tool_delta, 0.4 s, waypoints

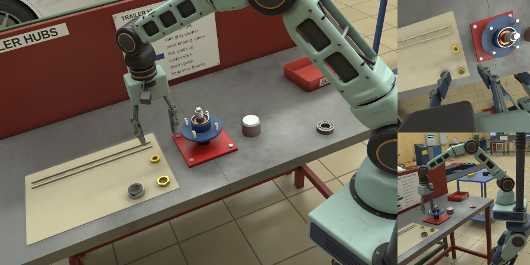R -192 620 793, -2 100 0, 93 1 37, 78. Base. Camera 1619, -8 62 78, 99 13 0

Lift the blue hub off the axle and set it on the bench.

R552621459499500500500 B500500500
